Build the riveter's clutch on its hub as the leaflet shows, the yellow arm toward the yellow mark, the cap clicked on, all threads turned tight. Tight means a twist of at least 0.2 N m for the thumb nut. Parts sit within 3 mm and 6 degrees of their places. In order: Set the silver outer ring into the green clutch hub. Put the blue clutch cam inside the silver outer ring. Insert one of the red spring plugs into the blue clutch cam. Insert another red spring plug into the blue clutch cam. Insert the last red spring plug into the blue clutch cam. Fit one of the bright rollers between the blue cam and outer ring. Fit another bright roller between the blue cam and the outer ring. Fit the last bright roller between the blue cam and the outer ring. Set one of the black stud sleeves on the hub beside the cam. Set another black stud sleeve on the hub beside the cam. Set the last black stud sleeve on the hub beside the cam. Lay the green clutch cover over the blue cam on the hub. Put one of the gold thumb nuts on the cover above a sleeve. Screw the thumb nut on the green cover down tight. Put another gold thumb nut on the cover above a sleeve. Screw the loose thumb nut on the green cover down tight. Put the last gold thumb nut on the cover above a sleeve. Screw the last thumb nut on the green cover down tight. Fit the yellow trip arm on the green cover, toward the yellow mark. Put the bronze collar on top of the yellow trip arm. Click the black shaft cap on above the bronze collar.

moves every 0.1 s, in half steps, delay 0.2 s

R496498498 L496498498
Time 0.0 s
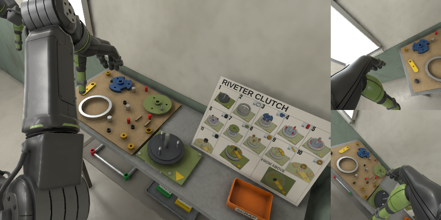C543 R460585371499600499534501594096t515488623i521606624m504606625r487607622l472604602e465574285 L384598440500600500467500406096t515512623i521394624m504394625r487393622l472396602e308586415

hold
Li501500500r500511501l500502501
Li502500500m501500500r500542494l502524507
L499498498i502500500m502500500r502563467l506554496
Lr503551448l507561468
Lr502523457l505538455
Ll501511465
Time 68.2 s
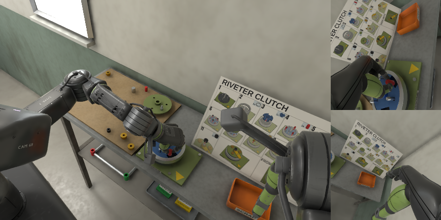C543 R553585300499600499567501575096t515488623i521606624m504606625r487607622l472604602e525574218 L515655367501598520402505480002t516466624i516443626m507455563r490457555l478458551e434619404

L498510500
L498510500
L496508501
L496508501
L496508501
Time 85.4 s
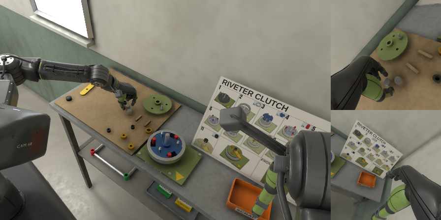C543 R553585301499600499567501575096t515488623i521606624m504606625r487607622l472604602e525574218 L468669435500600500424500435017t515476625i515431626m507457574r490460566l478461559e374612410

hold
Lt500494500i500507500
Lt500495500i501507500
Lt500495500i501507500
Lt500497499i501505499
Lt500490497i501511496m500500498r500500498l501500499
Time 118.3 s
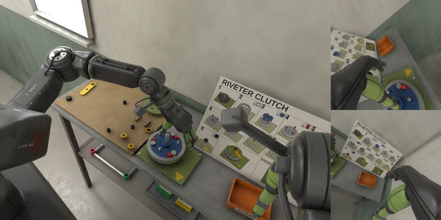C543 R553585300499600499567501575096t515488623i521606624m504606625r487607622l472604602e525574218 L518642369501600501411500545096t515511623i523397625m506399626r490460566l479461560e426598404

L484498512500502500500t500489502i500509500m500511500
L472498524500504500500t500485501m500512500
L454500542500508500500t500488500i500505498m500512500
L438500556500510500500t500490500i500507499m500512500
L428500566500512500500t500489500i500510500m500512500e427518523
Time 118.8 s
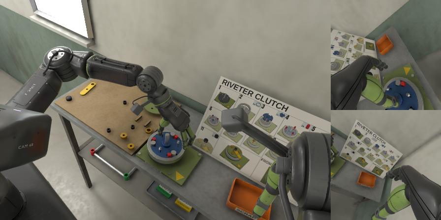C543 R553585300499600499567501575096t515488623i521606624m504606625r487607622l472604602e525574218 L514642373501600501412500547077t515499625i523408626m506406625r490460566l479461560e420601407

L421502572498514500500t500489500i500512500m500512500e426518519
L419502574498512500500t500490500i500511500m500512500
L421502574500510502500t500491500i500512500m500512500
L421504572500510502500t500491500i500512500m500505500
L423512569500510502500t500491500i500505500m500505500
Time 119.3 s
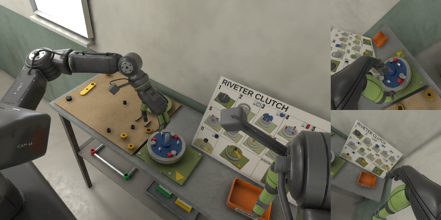C543 R553585301499600499567501575096t515488623i521606624m504606625r487607622l472604602e525574218 L491643394501600500418501557040t515482625i523425626m506428625r490460566l479461560e399607412

L435538559500510502500t500496500i500505500m500504500e453524502
L452564545500510500500i500502500m500501500e465528501
L472570524500510500500t500495498i500505499m500503499r500500499l500500499e482532502
L489562508t500498500i500501500m500501500r500500499l500499500e498526502
L498540500500504502500t500499500m500501500r500501500e504512501
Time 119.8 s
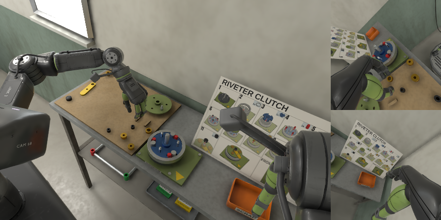C543 R553584301499600499567501575096t515488623i521606624m504606625r487607622l472604602e525574218 L476654408501600500423501564027t515475625i523433626m506433625r490460566l479461560e387615413

L500520498r500500501e500506500
hold
Ll500501500
hold
Lr500500499
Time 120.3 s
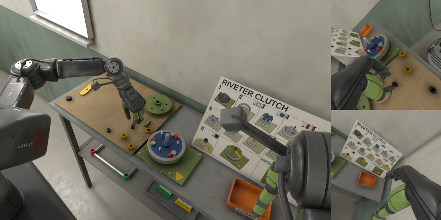C543 R553585301499600499567501575096t515488623i521606624m504606625r487607622l472604602e525574218 L476662408500600500425500566024t515473624i523434626m506434625r490460567l479461560e388617413

L498500498
L498506498
L498514500
L498526502
L498536502
L498536500
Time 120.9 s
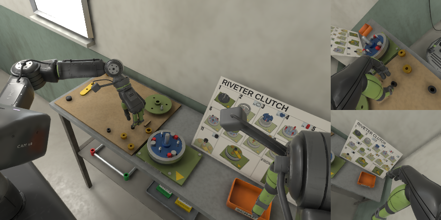C543 R553585301499600499567501575096t515488623i521606624m504606625r487607622l472604602e525574218 L476665408500600500425500566024t515473624i523434626m506434625r490460566l478461560e387619413

L498530498
L498518498
L498508498
L498502498
hold
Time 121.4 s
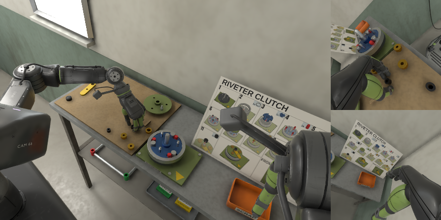C543 R553585301499600499567501575096t515488623i521606624m504606625r487607622l472604602e525574218 L476672408500600500425500566024t515473624i523434626m506434625r490460566l478461560e387622413

hold
L498500500t500495500i500505500m500505500
L498498500
Lt500495500i500506500m500505500
Lt500495500i500506500m500505500
Lt500495500i500506500m500505500
Lt500495500i500507500m500505500
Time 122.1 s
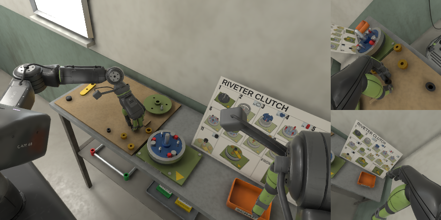C543 R553585301499600499567501575096t515488623i521606624m504606625r487607622l472604602e525574218 L476672408500600500425500566014t515468624i523439626m506439625r490460566l478461560e387622413

Lt500498499i500502499m500501499
Lt500493498i499503498m500503498l501500499
Lt501488496i499505498m500505497r500500497l501500497
L498494500t501489497i499504499
L500482498r500500497l501500497
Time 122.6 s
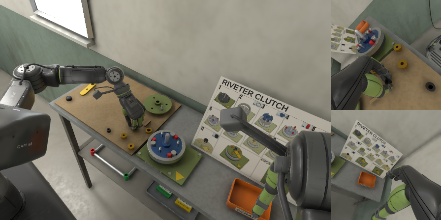C543 R553585301499600499567501575096t515488623i521606624m504606625r487607622l472604602e525574218 L476672409500600500425500566008t515466625i524443626m506441625r490460565l479461559e387622413

L504466497t500491497i499504498r500500497l501499497
L518452486500504500500
L535444474r500500497l500500498e537474502
L556444464500504500500r500500497l500500498e553470501
L570448455500506500500e569468498
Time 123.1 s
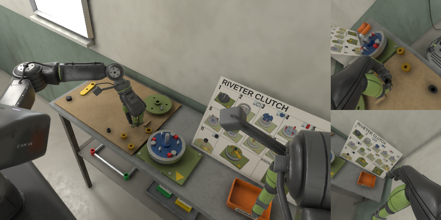C543 R553585301499600499567501575096t515488623i521606624m504606625r487607622l472604602e525574218 L478664407500600500426500568008t516465624i524444625m506441625r490460561l479460555e391618414

L575452450500506500500
L575450450500504500500r500499498l500499499
L573450450500504500500
L573450450500504500500e579470477
L573450450500504498500r499499499l500499499e578464471
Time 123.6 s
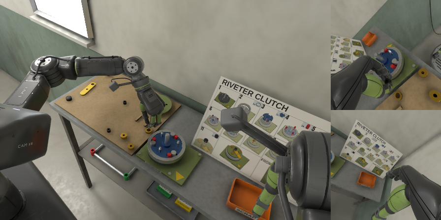C543 R553585301499600499567501575096t515488623i521606624m504606625r487607622l472604602e525574218 L498650394499600500429499571008t516465624i524444625m506441625r490460558l479460552e413611411

L572456452502504498500e579474467
L566484455502506500500t500489497m499506498r500498499l500499499e573490466
L557518459500506500500t500490497
L532540477t500489497
L509546494500502498500t500491497m500506497
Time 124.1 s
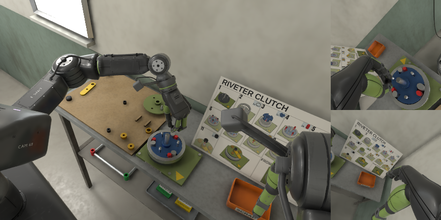C543 R553585300499600499567501575096t515488623i521606624m504606625r487607622l472604602e525574218 L519642381499600500433499574007t516465624i524444625m506441626r490458556l478458551e434606403

L496530501t500492497r499499500
L494512501
hold
hold
hold
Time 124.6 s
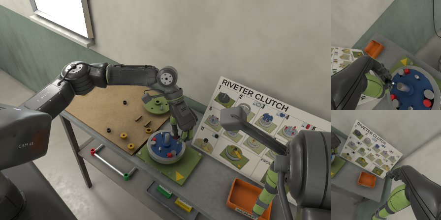C543 R553585301499600499567501575096t515488623i521606624m504606625r487607622l472604602e525574218 L521650379499600500434499575007t516465624i524444625m506442625r490457556l478458551e435610403

hold
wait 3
L496498501
hold
hold
hold
